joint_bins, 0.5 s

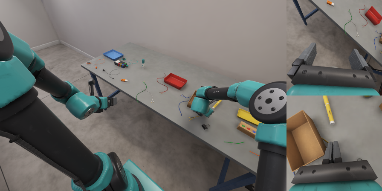R joints -26 59 88 88 -44 113, 684 31 849, 67 -23 -71, -31 -95 1, 2. L joints 66 -12 147 112 27 38, 253 484 1010, 70 31 -64, 50 -86 13, 94. Camera 33 50 1503, 55 44 -72, 62 -78 0

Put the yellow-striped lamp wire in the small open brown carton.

124 112 123 152 125 99 16 128 128 128 128 128 128 255
